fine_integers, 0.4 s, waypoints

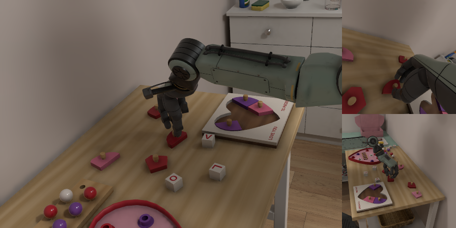R 555 11 43, 0 0 -100, 86 -50 0, 28, tips 19 32 148, 30 80 150, 8 79 150, -14 48 79. Base. Camera -20 588 561, 61 -61 -51, -75 -65 -13
55511,1122,4311,-27227,-15618,-17,2820,1926,3223,14842,3045,7978,14976,799,7928,14973,-1361,4843,7942,0,0,0

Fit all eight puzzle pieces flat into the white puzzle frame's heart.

55472,1115,3293,-27226,-15626,-21,1663,1928,3705,14841,3044,7336,14974,797,7139,14971,-1363,4846,7903,76,0,-1
